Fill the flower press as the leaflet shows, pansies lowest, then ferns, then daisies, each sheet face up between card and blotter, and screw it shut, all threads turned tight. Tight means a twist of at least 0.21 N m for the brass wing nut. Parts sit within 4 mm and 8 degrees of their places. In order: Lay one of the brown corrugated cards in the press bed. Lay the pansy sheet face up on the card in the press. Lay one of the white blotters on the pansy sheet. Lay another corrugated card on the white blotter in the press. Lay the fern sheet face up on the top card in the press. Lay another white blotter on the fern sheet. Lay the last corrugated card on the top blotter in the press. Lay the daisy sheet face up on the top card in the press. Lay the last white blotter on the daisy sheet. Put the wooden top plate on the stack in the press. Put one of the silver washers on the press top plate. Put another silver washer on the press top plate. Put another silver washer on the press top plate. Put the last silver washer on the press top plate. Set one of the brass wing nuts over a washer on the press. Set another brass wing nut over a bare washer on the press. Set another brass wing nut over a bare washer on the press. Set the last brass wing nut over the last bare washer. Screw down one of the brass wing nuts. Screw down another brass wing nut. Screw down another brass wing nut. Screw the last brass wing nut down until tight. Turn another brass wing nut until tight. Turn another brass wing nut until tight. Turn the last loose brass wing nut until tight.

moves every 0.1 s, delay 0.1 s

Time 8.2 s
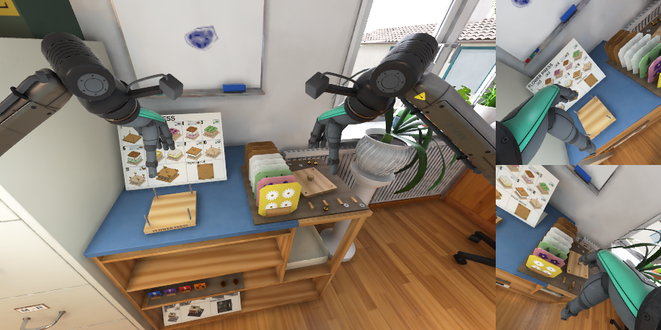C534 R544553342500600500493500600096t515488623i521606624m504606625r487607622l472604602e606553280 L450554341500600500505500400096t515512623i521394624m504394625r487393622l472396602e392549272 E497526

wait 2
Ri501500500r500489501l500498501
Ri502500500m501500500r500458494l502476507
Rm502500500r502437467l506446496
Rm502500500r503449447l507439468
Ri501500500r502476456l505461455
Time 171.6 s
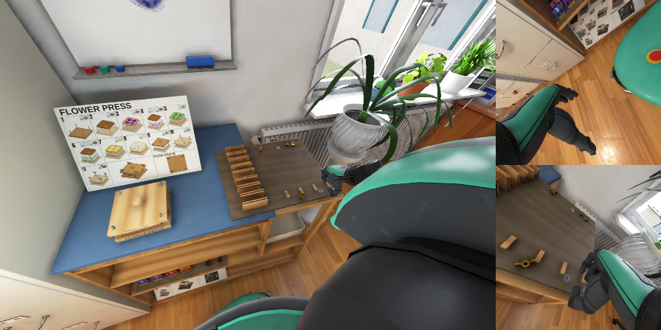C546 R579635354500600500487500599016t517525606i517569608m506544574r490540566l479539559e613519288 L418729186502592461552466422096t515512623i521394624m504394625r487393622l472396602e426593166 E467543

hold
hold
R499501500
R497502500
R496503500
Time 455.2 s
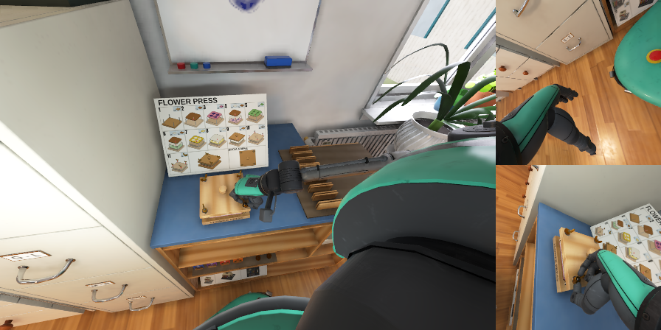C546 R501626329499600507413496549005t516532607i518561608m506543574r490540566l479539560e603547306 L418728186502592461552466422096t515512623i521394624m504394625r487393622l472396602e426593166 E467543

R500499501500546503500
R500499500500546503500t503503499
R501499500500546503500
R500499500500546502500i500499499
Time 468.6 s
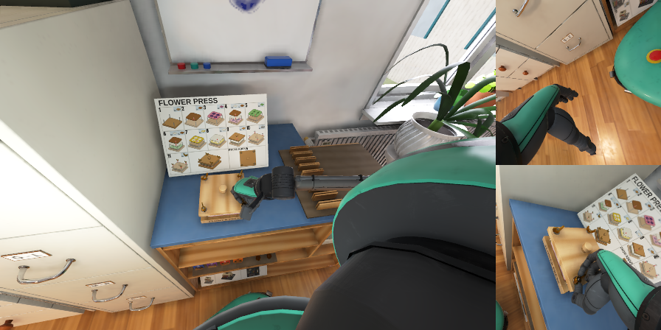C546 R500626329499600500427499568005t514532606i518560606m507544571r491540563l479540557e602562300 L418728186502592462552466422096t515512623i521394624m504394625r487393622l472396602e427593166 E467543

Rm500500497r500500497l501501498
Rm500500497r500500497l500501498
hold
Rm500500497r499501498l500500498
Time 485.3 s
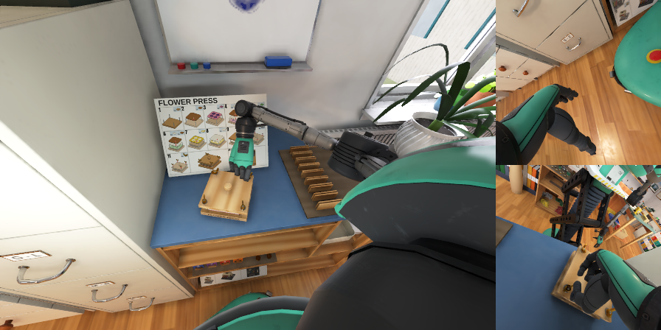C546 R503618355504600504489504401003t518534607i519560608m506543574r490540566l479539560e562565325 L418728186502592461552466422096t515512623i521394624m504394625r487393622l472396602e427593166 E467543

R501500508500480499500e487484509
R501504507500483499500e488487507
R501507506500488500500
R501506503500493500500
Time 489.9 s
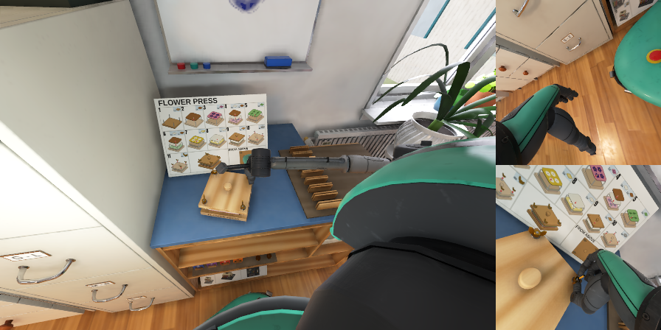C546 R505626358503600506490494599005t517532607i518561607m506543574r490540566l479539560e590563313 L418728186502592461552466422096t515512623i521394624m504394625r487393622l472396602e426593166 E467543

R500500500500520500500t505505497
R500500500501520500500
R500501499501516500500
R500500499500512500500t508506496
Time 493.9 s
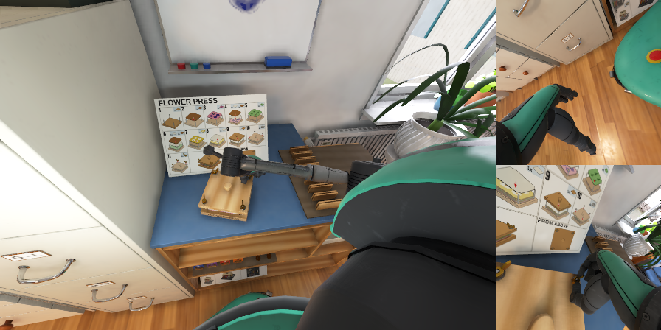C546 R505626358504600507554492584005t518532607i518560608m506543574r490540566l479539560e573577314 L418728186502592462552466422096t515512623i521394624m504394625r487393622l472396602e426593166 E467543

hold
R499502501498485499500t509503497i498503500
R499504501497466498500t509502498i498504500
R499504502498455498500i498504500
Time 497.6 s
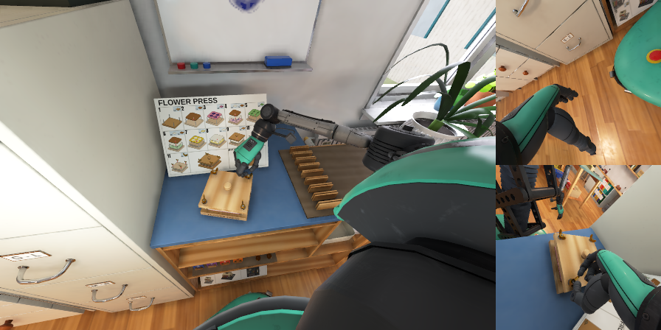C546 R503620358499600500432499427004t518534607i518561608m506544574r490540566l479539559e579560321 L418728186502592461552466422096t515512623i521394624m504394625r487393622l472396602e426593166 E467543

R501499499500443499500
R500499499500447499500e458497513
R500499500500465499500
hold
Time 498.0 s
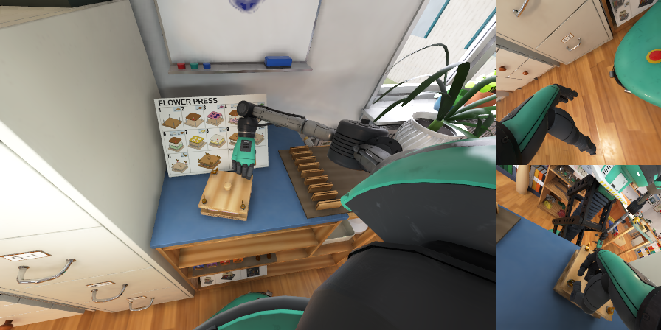C546 R503620358499600500500500400004t518534607i518561608m506544574r490540566l479539559e561560328 L418728186502592462552466422096t515512623i521394624m504394625r487393622l472396602e427593166 E467543

hold
hold
hold
hold
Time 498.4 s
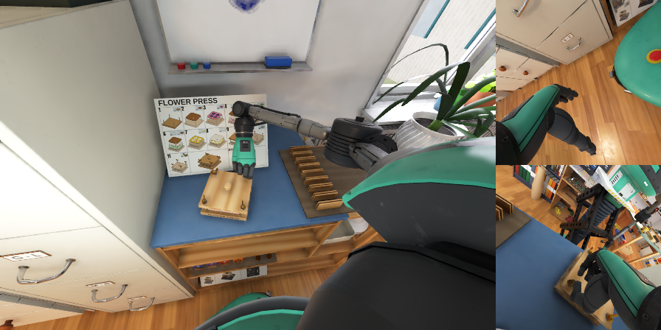C546 R503621358499600500505500400004t518534607i518561608m506544574r490540566l479539559e558560329 L418728186502592461552466422096t515512623i521394624m504394625r487393622l472396602e426593166 E467543

R499506501
R499513501
R500514501
R500510501500501500500
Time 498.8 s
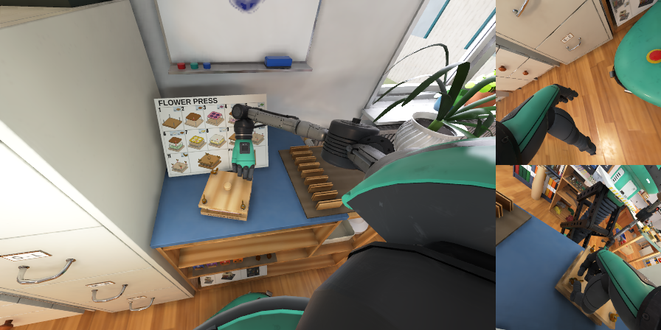C546 R503624359500600500505500400004t518534607i518561608m506544574r490540566l479539559e557561329 L418728186502592461552466422096t515512623i521394624m504394625r487393622l472396602e427593166 E467543

R500505500500507499500
R500502500500515499500
R500500500501519500500
R501500500501520501500
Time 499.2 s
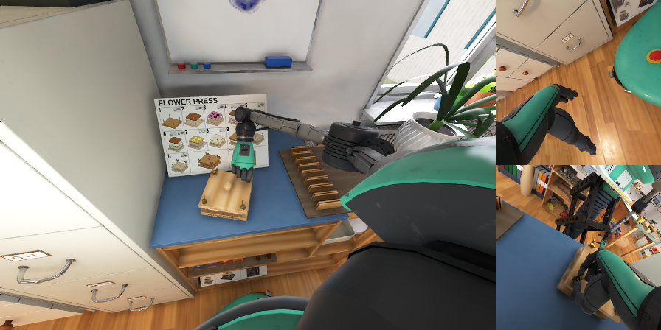C546 R503626359501600500491500400004t518534607i518561608m506544574r490540566l479539559e558562328 L418728186502592461552466422096t515512623i521394624m504394625r487393622l472396602e427593166 E467543

R501500500500521500500
R501499501500521500500
R500499501500520500500
R500500500500520501500
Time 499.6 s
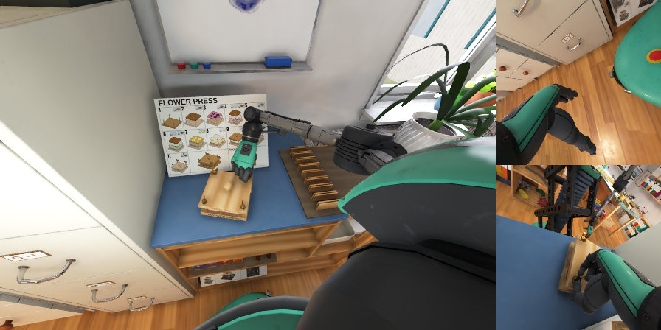C546 R503626359501600500463500407004t518534607i518561608m506544574r490540566l479539559e565562326 L418728186502592461552466422096t515512623i521394624m504394625r487393622l472396602e427593166 E467543

R500500500500520501500
R500500500501521500500e520495495
R501500500501521500500
R500500500500520500500
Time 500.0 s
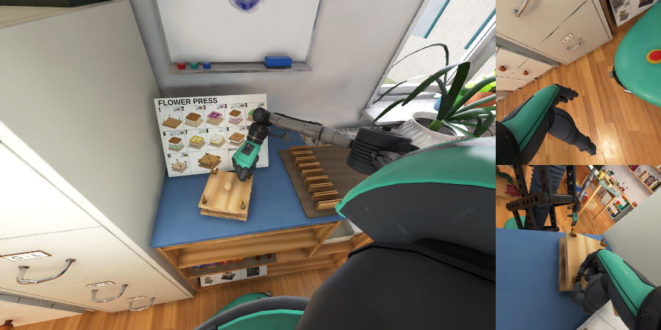C546 R503626359501600500438501421005t516533607i518561608m506544574r490540566l479539559e572562324 L418728186502592462552466422096t515512623i521394624m504394625r487393622l472396602e426593166 E467543

R500500500500520500500t503501499
R500500500500521500500i499499500
R500500501501521501500t506501499
R500500500500497500500t507502499
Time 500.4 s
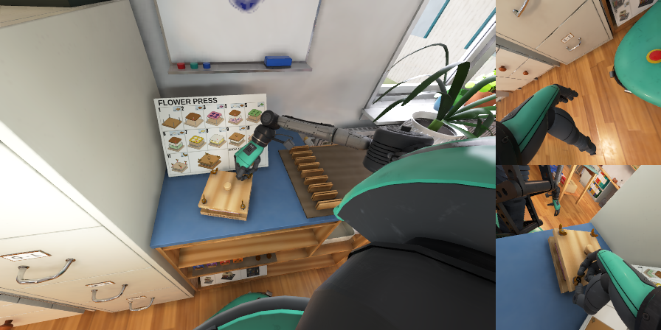C546 R503626359501600500419500442006t512532607i519561608m506544574r490540566l479539559e579560321 L418728186502592462552466422096t515512623i521394624m504394625r487393622l472396602e426593166 E467543

Ri499498500
Rt508502499
Rt508503498
Rt509503498
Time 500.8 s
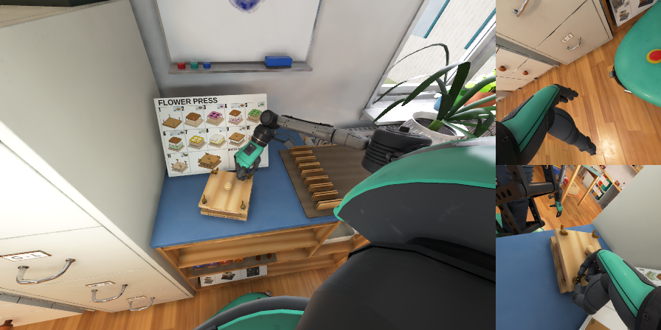C546 R504626359501600500423500437006t514532607i518561608m506544574r490540566l479539559e579560321 L418728186502592461552466422096t515512623i521394624m504394625r487393622l472396602e427593166 E467543

Rt509504498
R500500501500505500500t509504498
R500501501500510500500t510504497i499499499
R500502501500513500500t510505497
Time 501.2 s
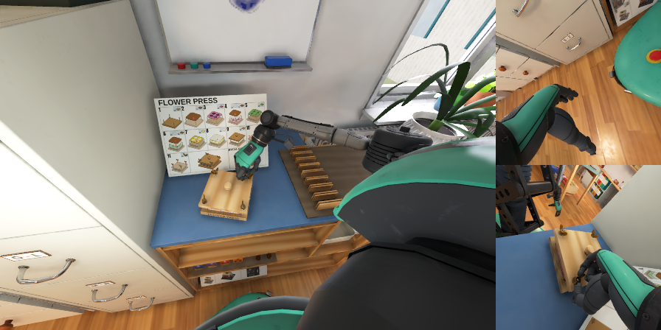C546 R504626359501600500421500439006t514532607i518561608m506544574r490540566l479539559e579560321 L418728186502592462552466422096t515512623i521394624m504394625r487393622l472396602e426593166 E467543

R500502501500514500500t511505497
R499502501500511500500t510503498
R499500501500497500500t507504498i500496499m500500499r500500499l500500499
R499500501t507506498i501494498m500500497r500500497l501500497
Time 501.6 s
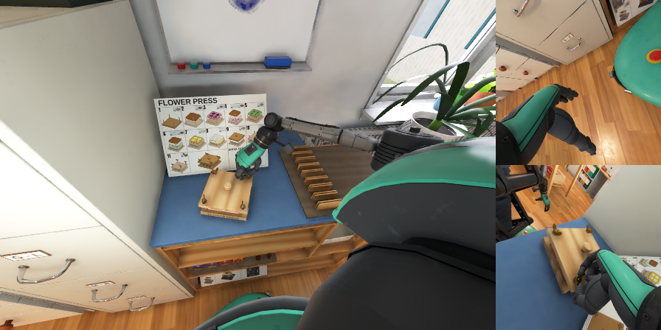C546 R504626359501600500413501450006t512532606i518562607m506544574r490540566l479539559e582559320 L418728186502592462552466422096t515512623i521394624m504394625r487393622l472396602e426593166 E467543

Rt506508497i501493497
Rm500500497r500500497
Rm500500497r500500497l501500497
R500500501500502500500m500500497
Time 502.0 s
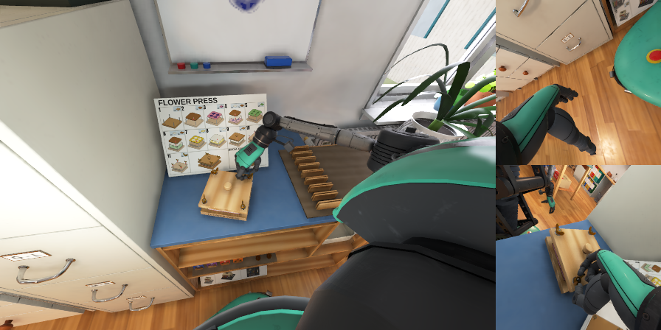C546 R504626359501600500417501445006t513532607i518561608m506544571r490540563l479539557e581560320 L418728186502592462552466422096t515512623i521394624m504394625r487393622l472396602e426593166 E467543

R500500501500507500500t505507497m500500497r500500497
R500501501500511500500m500500497r500500497l500500498
R500501501500514500500i501494497m500500497
R500501502500514500500m500500497r500501498l500501498
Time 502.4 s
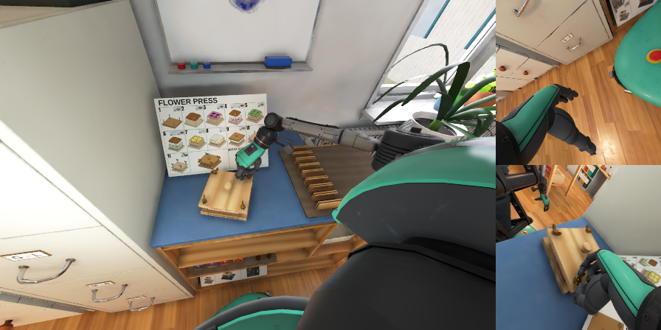C546 R504626359501600500412501453005t511532607i519561608m506544567r490540559l479539553e583559320 L418728186502592462552466422096t515512623i521394624m504394625r487393622l472396602e426593166 E467543

R500501502500514500500t507506497i500495498m500500497r500501498
R500501502500512500500m500501498l500501499
hold
Rm500501499r499501499l500501499
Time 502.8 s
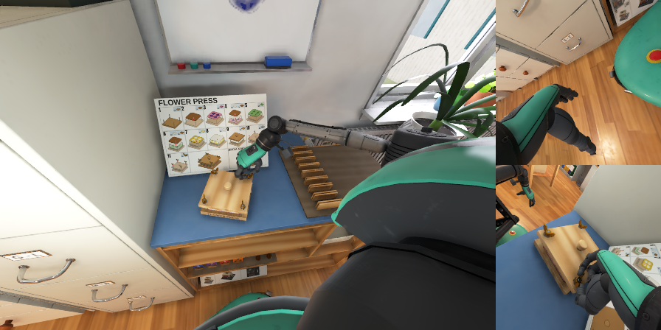C546 R504626359501600499405500468005t509533606i519561607m506544563r491541557l479540552e586558318 L418728186502592462552466422096t515512623i521394624m504394625r487393622l472396602e426593166 E467543

R500500501500500500500
hold
Rr500502499l500501500
R500500501500501500500
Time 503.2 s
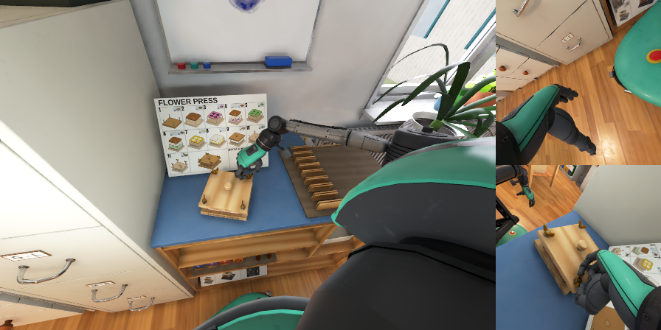C546 R504626358501600499406500467005t509533606i519561607m506545563r490542556l478542551e587558317 L418728186502592462552466422096t515512623i521394624m504394625r487393622l472396602e426593166 E467543

hold
R499500501500496500500t507506497i500495498
R499501501500480500500t507503498i500498499m500499503r500498502l501499502
R499501500499464500500t506499500i499502500m500499506r500499503l501497504
R499500499499455500500t505496501i499504500m500498509r500499506l500499505
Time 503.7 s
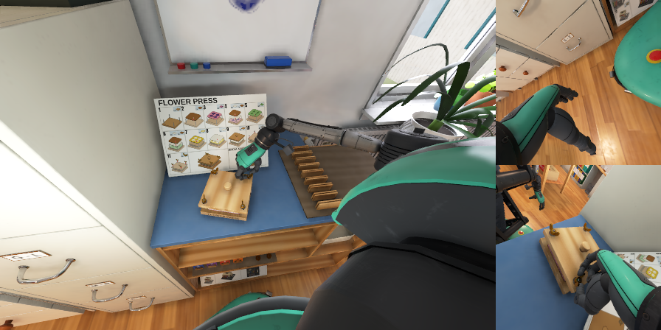C546 R503626359501600499413500450005t511533606i519560607m506544564r490542557l479541552e584559319 L418728186502592462552466422096t515512623i521394624m504394625r487393622l472396602e426593166 E467543

R499498498499457500500t506496502m500499508r500499505l500499504
R499492498499468500500t505496501m500500506
R500486499499480500500t503499499r500500502l500500502
R500484499t500500499r500500502l500500502
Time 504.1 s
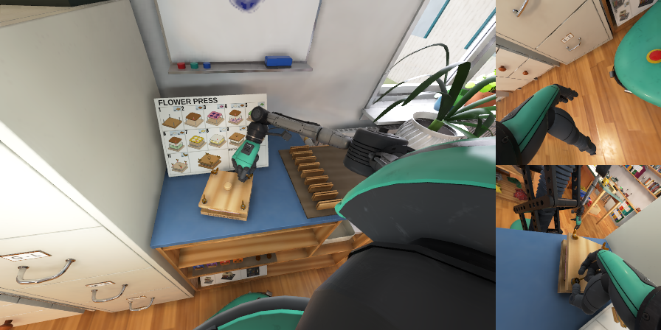C546 R503624358501600499449499414010t518529607i518564607m506543574r490541562l478540557e571563324 L418728186502592461552466422096t515512623i521394624m504394625r487393622l472396602e427593166 E467543

R500486500500497500500r500500502
R500491500r500500502
Rr500500502l501500501
hold
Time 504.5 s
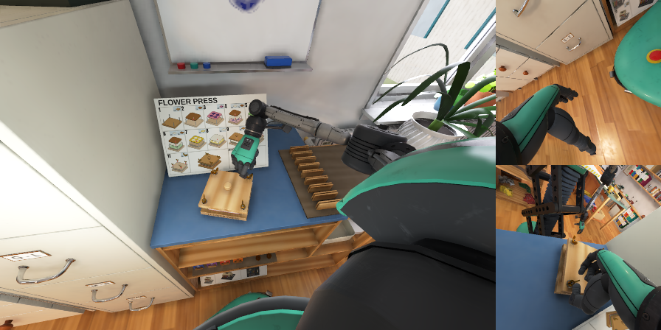C546 R503619358500600499454499411010t518529606i518565607m506543574r490541565l478540558e569561325 L418728186502592461552466422096t515512623i521394624m504394625r487393622l472396602e426593166 E467543

Rr500499501
Rl500499501
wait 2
R494499501500496500500t500504500i500497500
R488499502501491500500t500502499i500499499l500500499
R480499503501486501500t500505498i500496498m500500498r500501498l500501498e473498508
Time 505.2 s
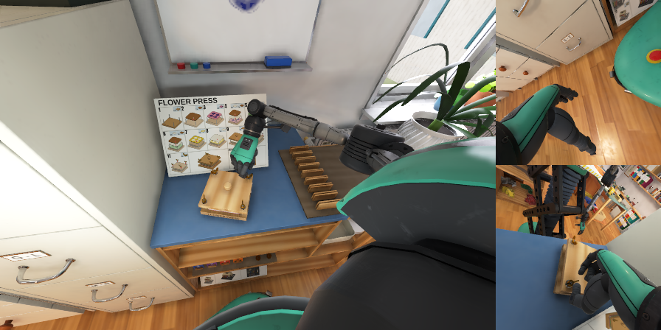C546 R502619358500600499457499410008t518531606i518563607m507543574r490540566l479539560e568562325 L418728186502592462552466422096t515512623i521394624m504394625r487393622l472396602e426593166 E467543

R477499504501483501500t500501500i500500501m499500500r499500500l500501500
R474498505501481501500t500501500i500497500m500500499r500500499l501500500
R474498504502481501500t500499501i500500501m500500501r500500501
R474498504502481501500t500501500i500498500
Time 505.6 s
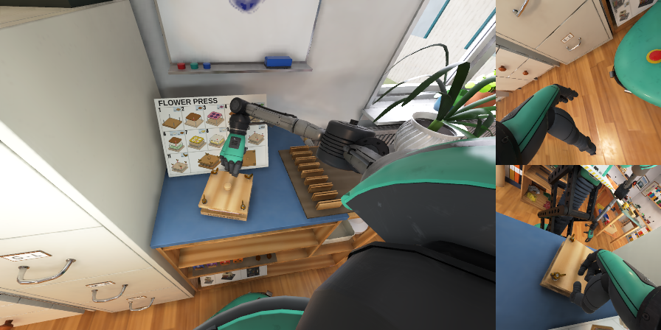C546 R492619360499600501480500402005t518533606i518562607m506543573r490540565l479539559e556561328 L418728186502592461552466422096t515512623i521394624m504394625r487393622l472396602e427593166 E467543

R475498504502481501500t500505498i501495498m500500498r500500498l500500498
R475498505502481501500t500501500i500499500m500500501r499500500l500500501
R475498505502481501500m500500501r500500501l500500501
R474499504502481501500
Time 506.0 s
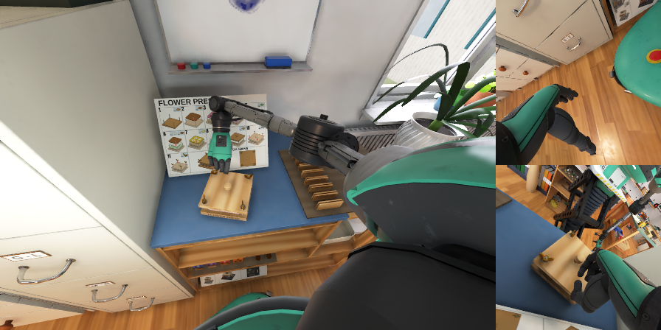C546 R482618362497600503507503400001t518535605i518559607m506543573r490540565l479539559e539559329 L418728186502592461552466422096t515512623i521394624m504394625r487393622l472396602e427593166 E467543

R475499504502482501500i500501501
R479503503501485501500
R485507502501489501500
R492507501501494500500
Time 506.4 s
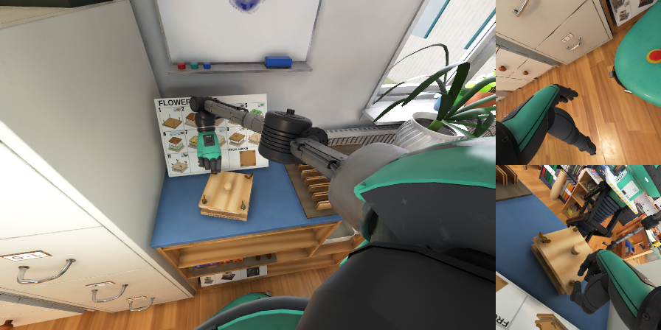C546 R473619364495600503530505405003t518534606i518561608m506543574r490540566l479539560e521555326 L418728186502592461552466422096t515512623i521394624m504394625r487393622l472396602e427593166 E467543

hold
hold
hold
hold
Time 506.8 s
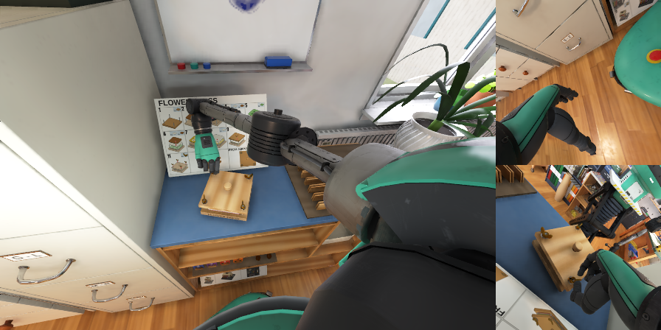C546 R471620364494600504533505406003t518534606i518561608m506543574r490540566l479539560e514554324 L418728186502592461552466422096t515512623i521394624m504394625r487393622l472396602e427593166 E467543

R500507499
R501513499
R501514498
R500509499500501500500
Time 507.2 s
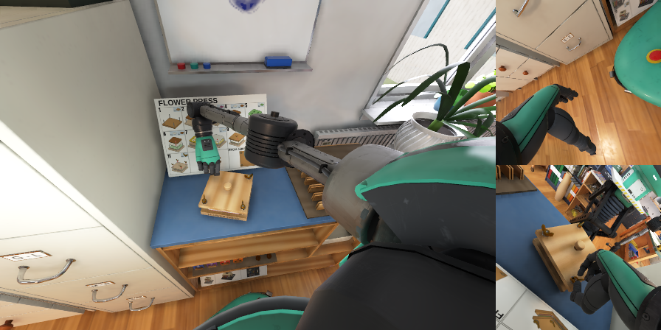C546 R472624364494600504533506406003t518534606i518561608m506543574r490540566l479539560e513555323 L418728186502592461552466422096t515512623i521394624m504394625r487393622l472396602e427593166 E467543

R499505500500508500500
R499501501500516501500
R501500501499528501500
R501500502498537502500
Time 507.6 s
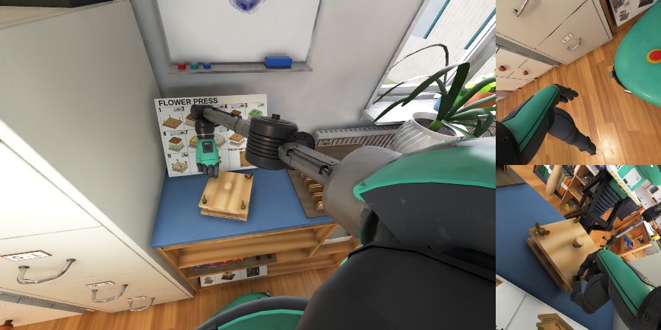C546 R471625364495600505518505402003t518534606i518561608m506543574r490540566l479539560e514556323 L418728186502592462552466422096t515512623i521394624m504394625r487393622l472396602e427593166 E467543

R501500502498543502500e554516513
R501499501498544502500
R501499500498544502500
R500499501498544503500
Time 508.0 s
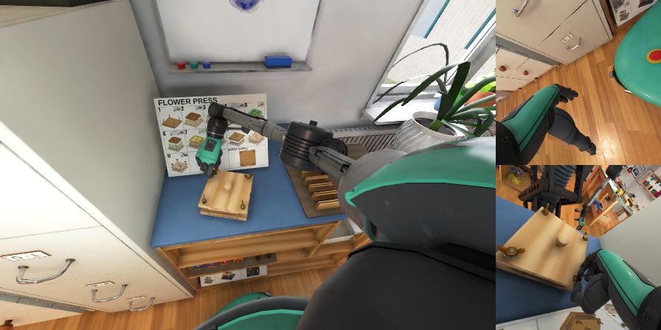C546 R472625364495600505461502408004t517534606i518561608m506543574r490540566l479539560e534562328 L418728186502592461552466422096t515512623i521394624m504394625r487393622l472396602e426593166 E467543

R500499500498544503500
R501499500498544503500i499499499e550508493
R501499501498543502500
R501500501498543502500
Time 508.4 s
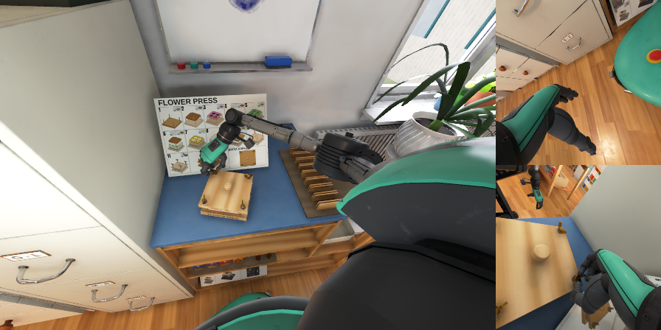C546 R472625364495600504415498448004t517533606i518561608m506543574r490540566l479539560e555568326 L418728186502592461552466422096t515512623i521394624m504394625r487393622l472396602e426593166 E467543

R500500501498543503500i500498499
R501500500499544503500
R501500500498544502500
R501500500498543502500
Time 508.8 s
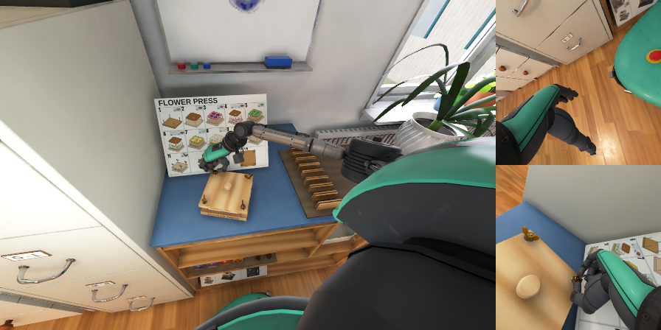C546 R472625364495600505400495506004t517533606i518561608m506543574r490540566l479539560e570568322 L418728186502592462552466422096t515512623i521394624m504394625r487393622l472396602e427593166 E467543

R501500500498543502500
R501500499498544502500
R501499500498544502500
R501499500498544502500
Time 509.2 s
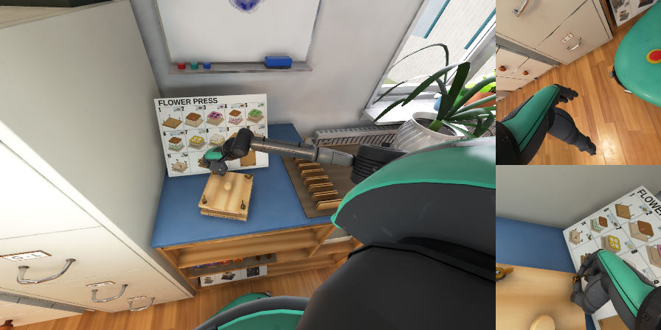C546 R472625364495600504421493562004t517533606i518561608m506543574r490540566l479539560e575569319 L418728186502592461552466422096t515512623i521394624m504394625r487393622l472396602e427593166 E467543

R501499500498544502500t501501500e481519496
R500500500498544501500i500498500
R500500500498544501500t502501500
R500500500498543501500
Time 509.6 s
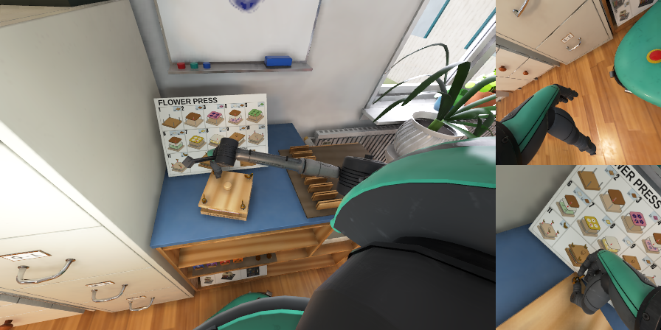C546 R473625364494600504471495595005t516532607i518560608m506543574r490540566l479539560e568576317 L418728186502592461552466422096t515512623i521394624m504394625r487393622l472396602e426593166 E467543

R500500499498535500500
R500500499499527500500t503503499
R500500499499522500500
R500500499498521500500t503504498i500500499e478504499
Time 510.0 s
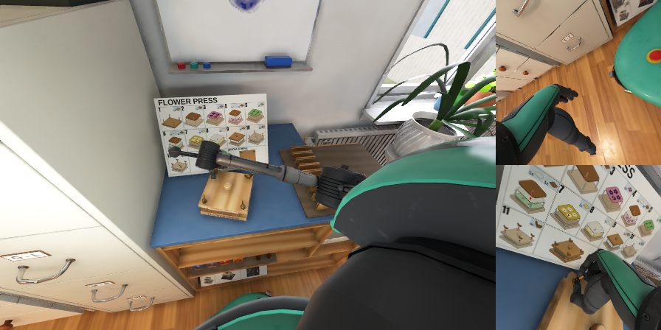C546 R473625364493600505516496599005t516532607i518560608m506543574r490540566l479539560e557583315 L418728186502592461552466422096t515512623i521394624m504394625r487393622l472396602e426593166 E467543

R499500499498521500500
R499500499498521500500
R499500499498520500500
R499500499498520500500t504504498
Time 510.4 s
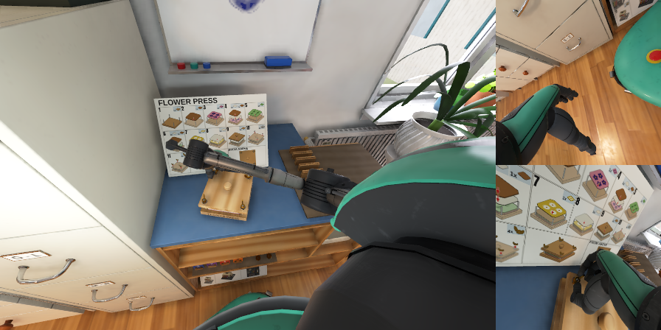C546 R473625363493600504543499590005t516532607i518561607m506543574r490540566l479539560e548585314 L418728186502592462552466422096t515512623i521394624m504394625r487393622l472396602e426593166 E467543

R499500499499521500500t504505497
R499500499499521500500
R499499499498521500500
R499499499498519500500
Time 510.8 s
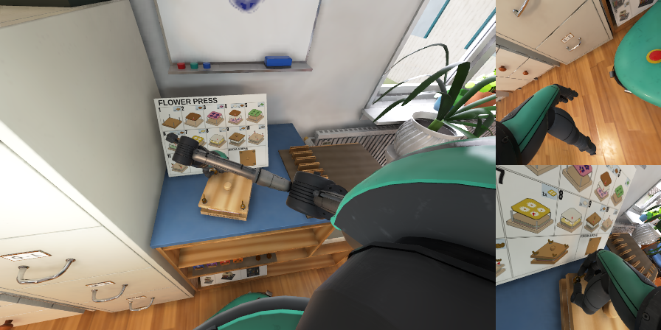C546 R473625363494600505567500575005t515532607i518561607m506543574r490540566l479539560e540586312 L418728186502592462552466422096t515512623i521394624m504394625r487393622l472396602e426593166 E467543

R500500499498513500500t506505497
Rt506504498i499499500
R500499500500500500500t505504498i500497499m500500499r500500499l500500499
Rt505506497i500495498m500500497r500500497l500500497
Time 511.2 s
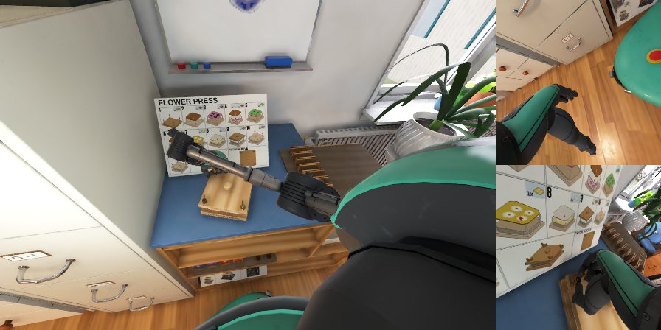C546 R473625363494600504577502564006t513532607i518562607m506543574r490540566l479539560e534586311 L418728186502592461552466422096t515512623i521394624m504394625r487393622l472396602e427593166 E467543

Rt505508496i501494497l501500497
Rm500500497r500500497
Rm500500497r500500497l501501497
R500499499500500500500m500500497r500500498l500500498
R500499499500493500500t505506497i500495498m500500499
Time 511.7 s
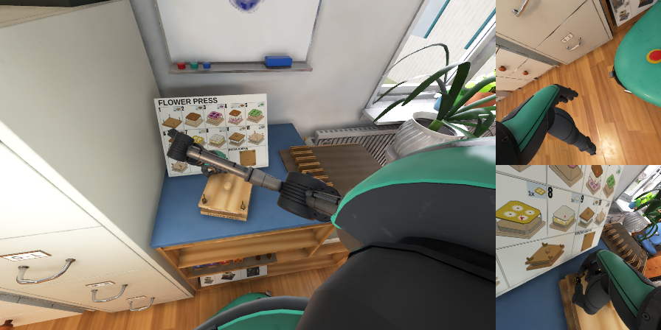C546 R473625363494600504576502565005t513532607i519561607m506543570r490540563l479539556e535586312 L418728186502592461552466422096t515512623i521394624m504394625r487393622l472396602e427593166 E467543

R501499500501484499500t504502498i499499499m500500502r500500502l500500502
R501499500501477499500t504497500i499502500m500500505l500499503
R501499501501475499500t503496501i499504501m500500502
R501496501501478500500t502496501m500500502r500500502l500500502
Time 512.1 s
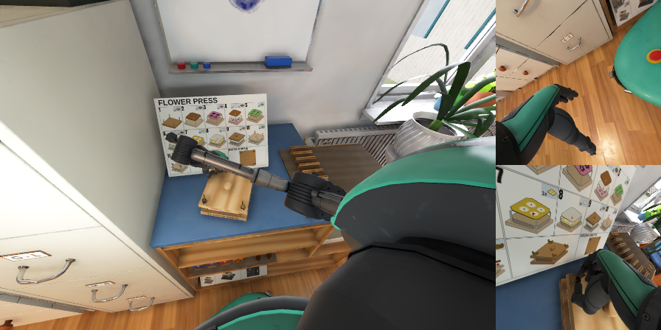C546 R473625363495600504562500579005t516532606i518561607m507543571r490540563l479539557e540586312 L418728186502592461552466422096t515512623i521394624m504394625r487393622l472396602e426593166 E467543

R501491500501483500500t501499500m500500502r500500502
R500487500501489500500l500500501
R500487499r500500501l500500501
R501491500
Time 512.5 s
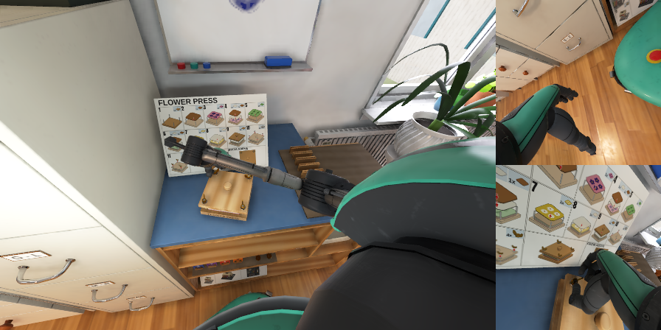C546 R473622363494600505540498592010t518529607i517565608m507543574r490540565l479539559e548585314 L418728186502592461552466422096t515512623i521394624m504394625r487393622l472396602e426593166 E467543

R501495500
hold
R500500500
hold
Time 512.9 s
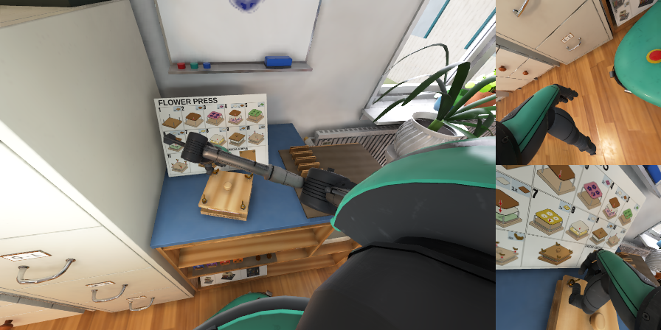C546 R473620363494600505539498592010t518529607i517565608m507543574r490540566l478539559e548585314 L418728186502592461552466422096t515512623i521394624m504394625r487393622l472396602e426593166 E467543

hold
R500500501501478499500t499501500i500498500e522492505
R500500501502456498500i500499499
R501499501502445498500t500503498i501496498m500500499r500500499l501500499
R500500500502444498500t500502500i500497500m500501500r500500501l501500500
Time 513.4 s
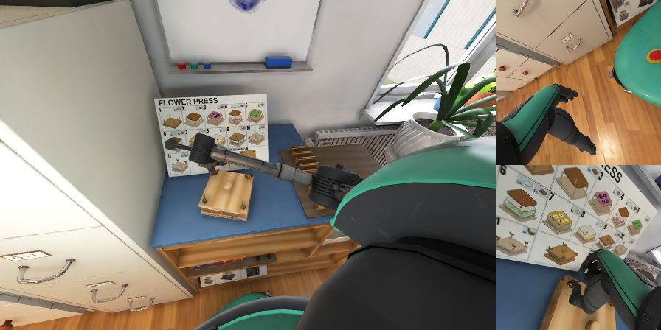C546 R473620364495600505512496599009t517530607i518564608m507543574r490540566l478539559e556582316 L418728186502592462552466422096t515512623i521394624m504394625r487393622l472396602e427593166 E467543

R500499500502443498500t500501500i500499500e543473506
R499500500502443498500t501504499i501496499m500500498r500500499l500500499
R499499500502446499500t500501500i500499500m499500500r499500500l500500501
R499499500502450500500t500502499i500497499r500500499l500500499e513474509
